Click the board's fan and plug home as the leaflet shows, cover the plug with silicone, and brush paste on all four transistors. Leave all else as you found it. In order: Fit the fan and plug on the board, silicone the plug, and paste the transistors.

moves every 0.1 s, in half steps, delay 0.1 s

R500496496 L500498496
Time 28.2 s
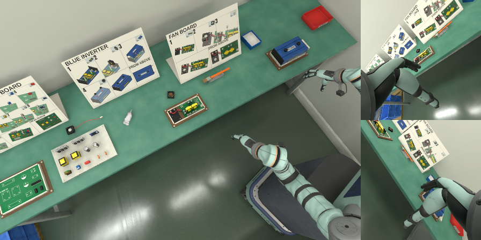C572 R654745376500600500431500573080t513490603i518589604m503590605e727749358 L562742300500600500569500427080t513510603i518411604m503410605e614758267

R502496498500506500500 L498498496500494500500
R504496500500514500500 L496496494500484500500e485508487
R506496502500522500500 L494496492500476500500
R506496504500528500500 L493496490500472500500e483510483
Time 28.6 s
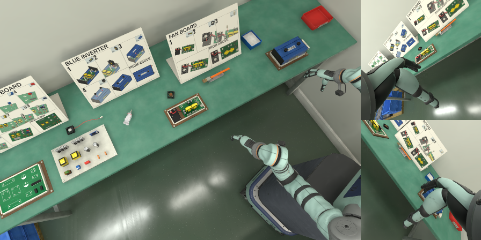C572 R655745377500600499439500579080t513490603i518589604m503590605e728746360 L561742299500600500576500435080t513510603i518411604m503410605e613759266

R508496504502530500500 L493498490502468500500
R508496504502532500500e515456521 L493498490502466500500
R508496504500532500500e517448525 L493498490500466500500
R510496505500532500500e513448523 L493496490500468500500
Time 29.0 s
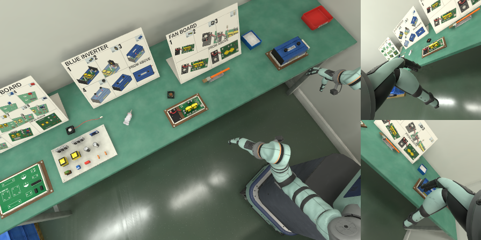C572 R657745379500600500460500592080t513490603i518589604m503590605e731737364 L560742297500600500590500456080t513510603i518411604m503410605e611760264

R508496504500532500500e509444521 L493496490500468500500
R508496504500530500500e505444518 L493498490500468500500
R508496502500526500500e501456514 L495498490500472500500
R506496500500520500500e499466510 L494498492500478500500
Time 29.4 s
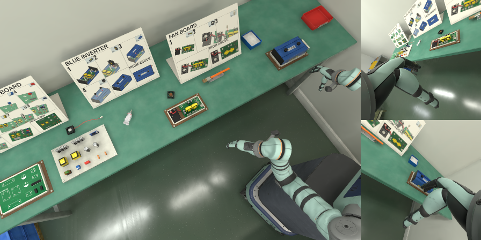C572 R659745380500600500482500598080t513490603i518589604m503590605e733726368 L558742296500600500598500479080t513510603i518411604m503410605e612759265

R502494500500512500500 L496496496500486500500
hold
L500498496
hold
hold
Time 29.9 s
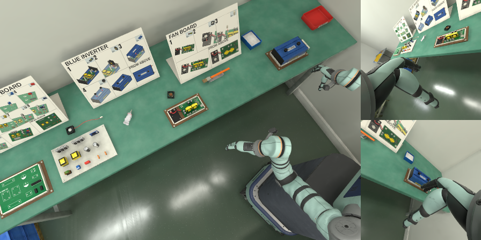C572 R659745381500600500487500599080t513490603i518589604m503590605e733722369 L558742295500600500599500485080t513510603i518411604m503410605e612759265

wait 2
R500494496 L500496496
R500494494 L500496494
hold
L500496496
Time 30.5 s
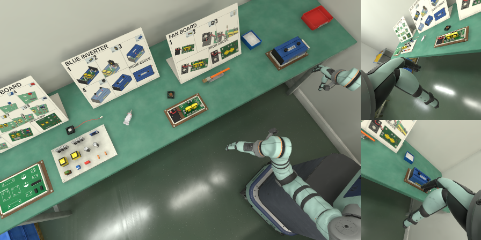C572 R659745380500600500487500599080t513490603i518589604m503590605e733722369 L558742295500600500599500485080t513510603i518411604m503410605e612759266

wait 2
B501501500
B503504498
B508509496
R496496496500502500500 B513515494
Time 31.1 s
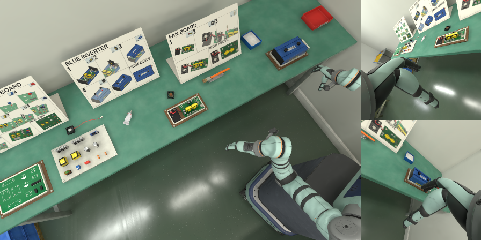C572 R659745380500600500487500599080t513490603i518589604m503590605e732722368 L557741295500600500599500484080t513510603i518411604m503410605e611759266

B517520492
R494496498500500500500 B522525489
B526529487
B530534486
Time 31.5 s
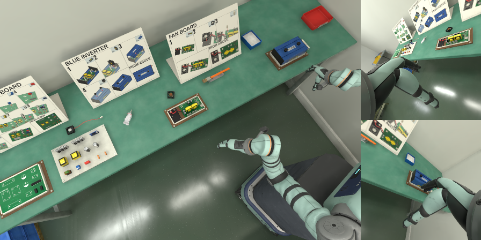C572 R649744381500600500491500600080t513490603i518589604m503590605e720722366 L545742298500600500598500481080t513510603i518411604m503410605e596759268

B534538484
B537542482
B539545481
B542548480
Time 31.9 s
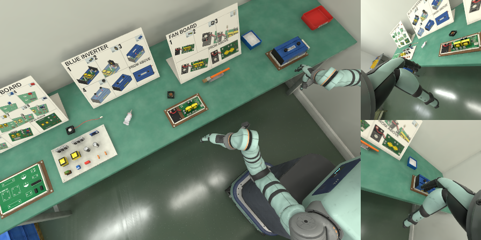C572 R636744382500600500495500600080t513490603i518589604m503590605e708722364 L528741304500600500597500477080t513510603i518411604m503410605e579759271

R498496496 B544549480
B546551479
B547553478
B547553477
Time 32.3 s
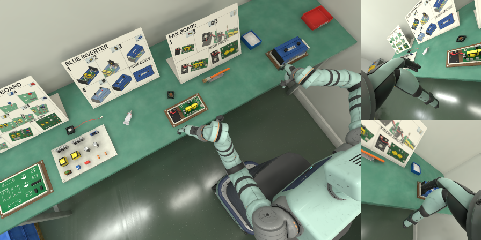C572 R615744384500600500501500600080t513490603i518589604m503590605e686722362 L503741313500600500596500471080t513510603i518411604m503410605e552759277

B547553477
B547553478
B546551478
B545550479
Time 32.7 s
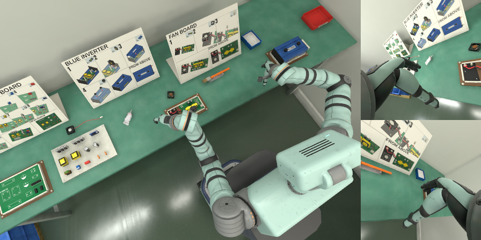C572 R593744388500600500508500600080t513490603i518589604m503590605e663722361 L476742325500600500593500464080t513510603i518411604m503410605e524759286

B542547480
B540545481
B537542482
B534538484
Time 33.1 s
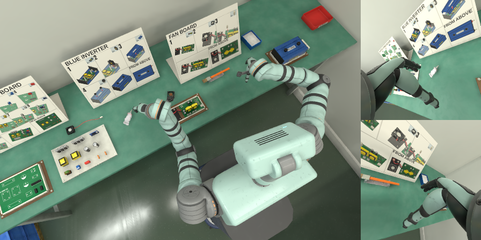C572 R572744394500600500515500599080t513490603i518589604m503590605e638722362 L451742339500600500591500458080t513510603i518411604m503410605e493759298

B531534486
B526530488
B522525489
B518520491
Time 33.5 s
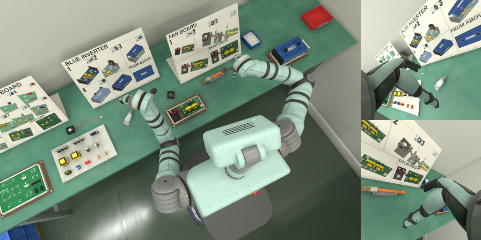C572 R558745398500600500519500598080t513490603i518589604m503590605e625722364 L436742349500600500589500454080t513510603i518411604m503410605e477759305

B513515494
B508510496
B504505498
hold
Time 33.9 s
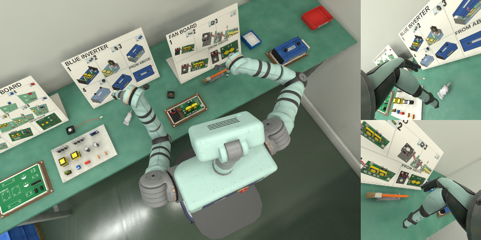C572 R553744400500600500521500598080t513490603i518589604m503590605e620722364 L430742353500600500588500453080t513510603i518411604m503410605e472759307

hold
hold
hold
hold
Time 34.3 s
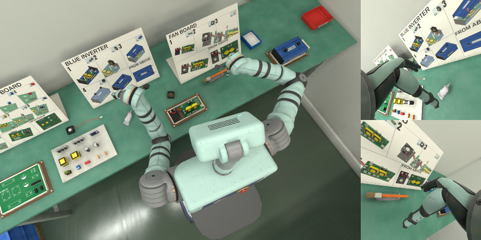C572 R554744400500600500521500598080t513490603i518589604m503590605e620722364 L430741353500600500588500453080t513510603i518411604m503410605e471759307

hold
hold
hold
R493504490500490500500e500506498 L475508491500506500500t500496501i500504501m500504500
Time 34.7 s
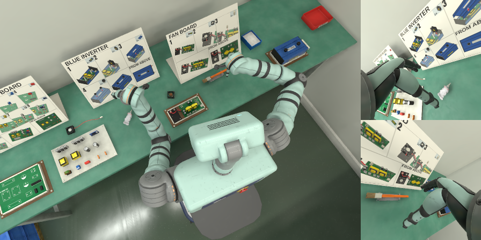C572 R554744400500600500521500598080t513490603i518589604m503590605e620722364 L430742353500600500588500453080t513510603i518411604m503410605e471759307

R485510481500480500500e504510494 L447518485500512500500t500490501i500510501m500510500e433520474
R477514475500472500500e502526492 L425524480500516500500t500489501i500512501m500512500e408524459
R474518470500466500500 L411526475502518500500t500488500i500511500m500512500e401520448
R474520470500466500500 L407526475502520500500t500495500i500502500m500501500e397514440
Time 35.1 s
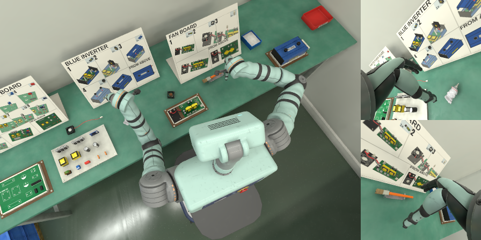C572 R550748396500600500504500600080t513490603i518589604m503590605e621724363 L418746350500600499583500444066t513500605i518422606m503421605e460762302

R476520471500466500500 L407524475500520500500t500483500i500510500m500505500e396506432
R476520471500466500500 L407522475500520500500t500498500i500500499m500501500
R476520471500466500500 L407522475502520500500t500486499i500508500m500506500
R476522471500464500500 L407524473502520500500t500505500i500498500m500502500
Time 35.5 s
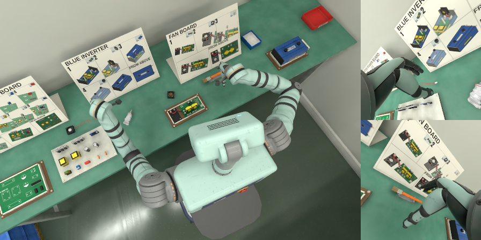C572 R545753390500600500478500598080t513490603i518589604m503590605e620734360 L397752345500600499574499432050t513490605i518428605m503425605e438763289

R476522473500464500500 L407524475502520500500
R476520473500466502500 L407522475502520500500t500508500
R476520471500466502500 L407522475502520500500
R478522471500466500500 L409524477502520500500
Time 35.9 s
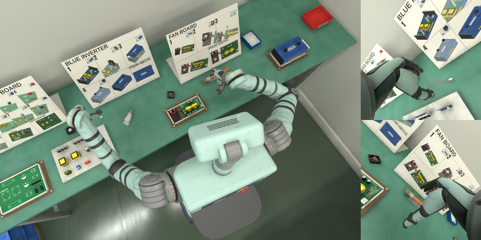C572 R539758384500600500453500588080t513490603i518589604m503590605e619742356 L377758340501600499563499422053t513493605i518428606m503427605e424760276

R478522473500466500500 L409524477502520502500
R476522473500466500500e489530483 L409526475502520502500
R476520471500466500500e489530485 L413534477502520502500
R478520471500466500500 L423548480502518502500
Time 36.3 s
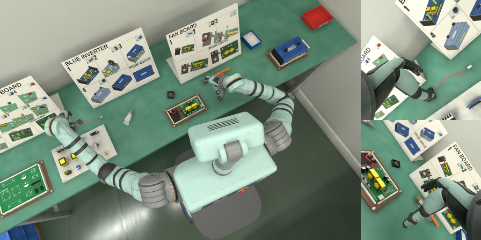C572 R533764377500600500429500570080t513490603i518589604m503590605e617749352 L354765335501600499548499412054t513494605i518427606m503427605e414750270

R478522473500464500500 L437560482502514502500
R478522473498464502500 L455556487502510502500
R478520473498466502500 L471542490500506504500
R478520473500466500500 L486522495
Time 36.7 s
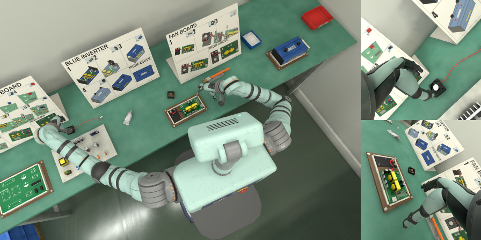C572 R528769372500600500414500551080t513490603i518589604m503590605e616752350 L344777332501600500541500409054t513494605i518427606m503427605e411746271

R480520473500468500500
R483516477500472500500e486516493 L502498498500500500500
R487510483500480502500
R494504492500490500500
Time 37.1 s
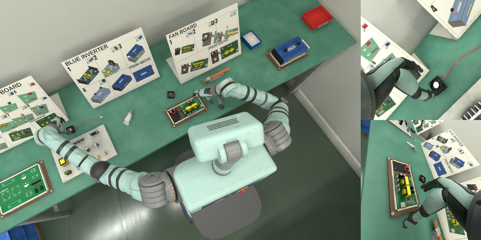C572 R523773367500600500405500531080t513490603i518589604m503590605e613755349 L343779332500600500540500408054t513494605i518427606m503427605e410745271

R500500496
hold
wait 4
R504498500 L504494500
R506498500 L506494502
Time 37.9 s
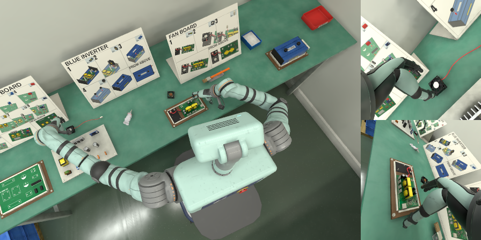C572 R523774366500600500404500528080t513490603i518589604m503590605e613756349 L343779332500600500540500408054t513494605i518427606m503427605e410745271

hold
hold
L502496498
L502500498
L504518498
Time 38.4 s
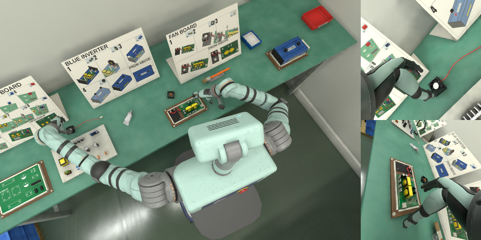C572 R523774367500600500404500528080t513490603i518589604m503590605e613756349 L343779332500600500540500408054t513494605i518427606m503427605e411745271

L506536498
L506538498
L506536498
L504532498
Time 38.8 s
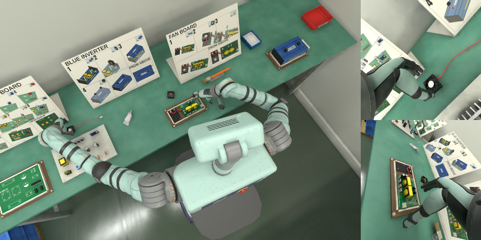C572 R523774367500600500404500528080t513490603i518589604m503590605e613756349 L344785332501600500540500408054t513494605i518427606m503427605e412747271

L502526498
L502514500
hold
hold
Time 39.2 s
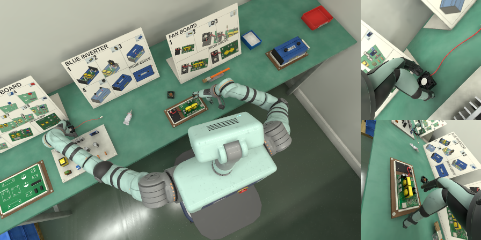C572 R523774367500600500404500528080t513490603i518589604m503590605e613756349 L344792332500600500540500408054t513494605i518427606m503427605e412748272

hold
Lt500495500i500504500m500505500
hold
Lt500495500i500504500m500505500
Lt500496500i500505500m500505500
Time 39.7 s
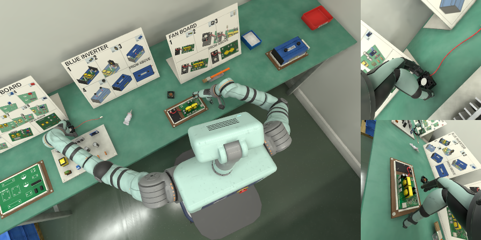C572 R523774367500600500404500528080t513490603i518589604m503590605e613756349 L344792333500600500540500408048t513491605i518430606m503431605e412748272

Lt500496500i500505500m500505500
Lt500496500i500505500m500505500
Lt500496500i500506500m500505500
Lt500501500i500506500m500501500
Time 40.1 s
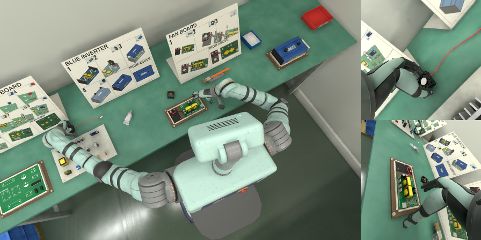C572 R523774367500600500404500528080t513490603i518589604m503590605e613756349 L344792333500600500540500408038t513487605i518436606m503437606e412748272

Lt500497499i500502499m500501499
Lt500488498i500506499m500503499
Lt501479495i500510497m500506498
Lt502478495i499512497m500507498
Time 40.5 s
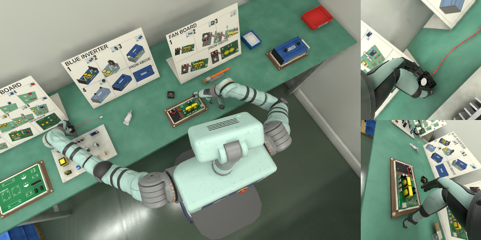C572 R523774367500600500404500528080t513490603i518589604m503590605e613756349 L344792333500600500540500408036t513487604i518438605m503438605e412748272

Li499514497m500509498
hold
hold
L504470498500502502500
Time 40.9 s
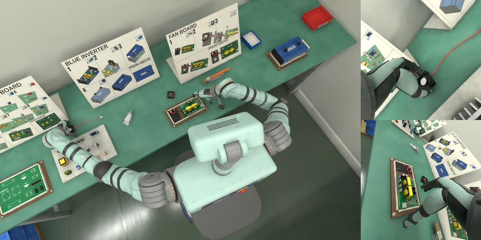C572 R523774367500600500404500528080t513490603i518589604m503590605e613756349 L344792333500600500540500408034t513485604i517438605m503438605e412748272

L510442501500504502500
L524422507500514500500
L537410514500524498500
L547404519500530498500
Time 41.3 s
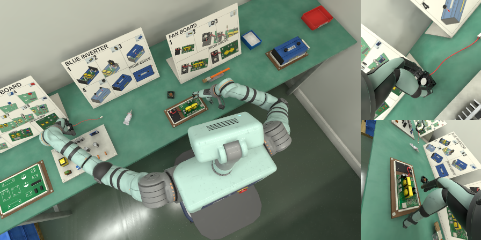C572 R523774367501600500404500528080t513490603i518589604m503590605e613756349 L346782333499600500536500407034t513486604i517439605m503438605e412748271

L551402519500532500500
L557404521500536500500e495478526
L563412522500538498500
L569424522500538498500
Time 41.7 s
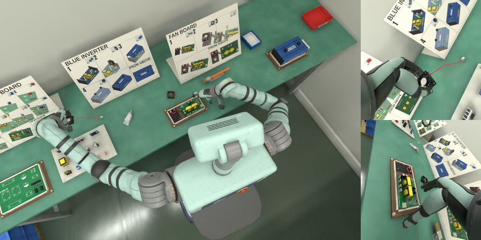C572 R523774367501600500404500528080t513490603i518589604m503590605e613756349 L358759338499600500509500400034t513486604i517439605m503439605e410744275

L573434522500538498500
L577440522500538498500t500479496
L579448521500538498500
L581456517500538498500
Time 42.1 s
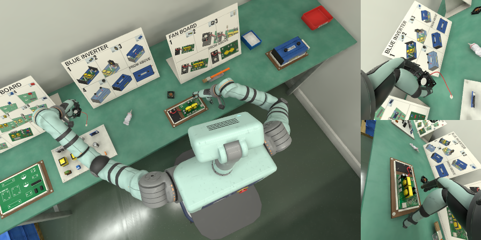C572 R523774367501600500404500528080t513490603i518589604m503590605e613756349 L372747343499600500484500401034t513486604i517439605m503439605e410741277

L584464511500538498500
L586472505500538498500e498496504
L586480501498540496500e502500504
L588488497498540496500
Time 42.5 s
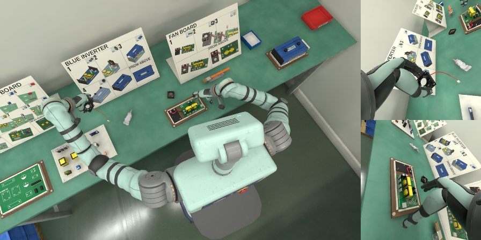C572 R523774367500600500404500528080t513490603i518589604m503590605e613756349 L390740346498600501457500410034t512486605i517439605m503439605e409740277

L589492493500538498500
L589494491500538498500
L589494493500538496500
L589496493500538498500
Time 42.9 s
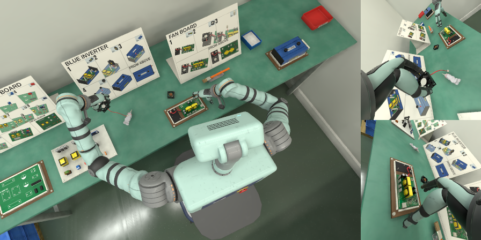C572 R523774367500600500404500528080t513490603i518589604m503590605e613756349 L409739345499600500433499426034t512486605i517439605m503439605e409740276

L587498493500538498500
L579498492500536496500
L573500492498536498500
L567506492498534498500
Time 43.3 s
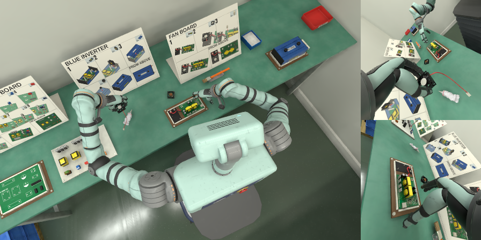C572 R523774367500600500404500528080t513490603i518589604m503590605e613756349 L429739343499600500413500450034t512486605i517439605m503439605e409740278

L561508491500532498500e505500512
L559508491500532498500e501496510
L557508491500532498500
L557510491500532498500
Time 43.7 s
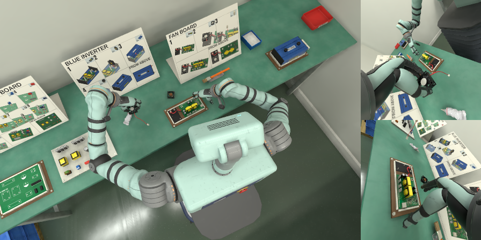C572 R523774367500600500404500528080t513490603i518589604m503590605e613756349 L442741342499600500404499473034t512486605i517439605m503439605e410739281

L555510491500530498500
L548514493500530500500
L540520494500530500500e509502515
L530526496500526498500e509504511
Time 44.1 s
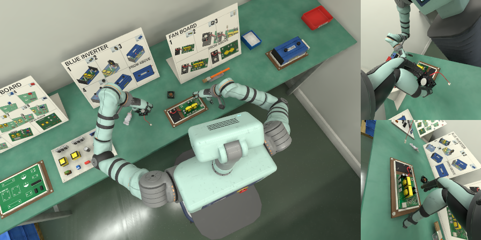C572 R523774367500600500404500528080t513490603i518589604m503590605e613756349 L453745340499600500400499496034t512486605i517439605m503439605e413740285

L522530497500524498500
L518532499500524500500
L516534501500522500500e507504510
L522530503500522500500
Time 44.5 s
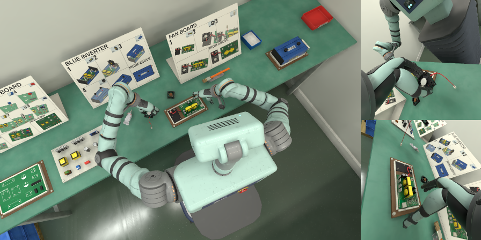C572 R523774367500600500404500528080t513490603i518589604m503590605e613756349 L458752340500600500401500515034t512486605i517439605m503439605e415742286

L528526506502524500500
L536522508502526500500
L546518509500526500500e520494535
L549514511500526500500
